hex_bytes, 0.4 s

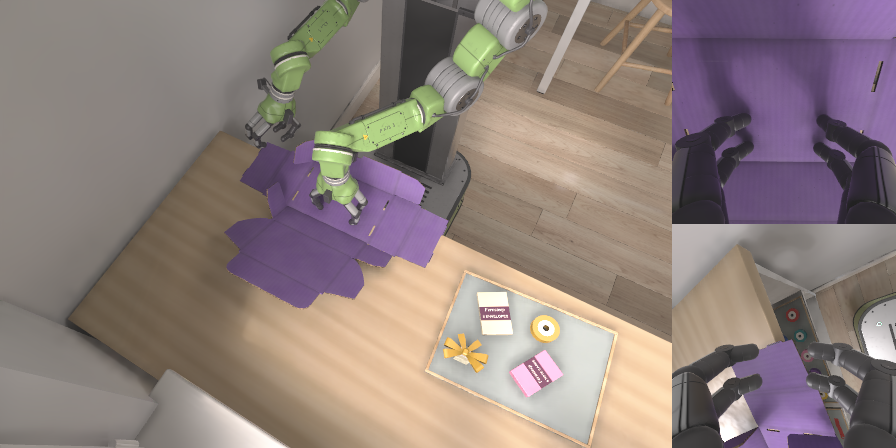R -240 1024 746, -36 91 -19, 72 40 57, 47, tips 18 -32 130, 18 31 130, -18 31 130, -18 -32 130. L -55 1038 545, -1 100 -1, 87 0 -50, 72, tips 18 44 147, 18 -45 146, -18 -44 146, -18 44 146. Base. Camera 1055, -6 90 43, 100 6 0

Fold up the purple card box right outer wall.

8B48879AE8698A09519F48008008008008008008008008008008008008048017FE8008008006D7800800800800800800800800800800800800800800800
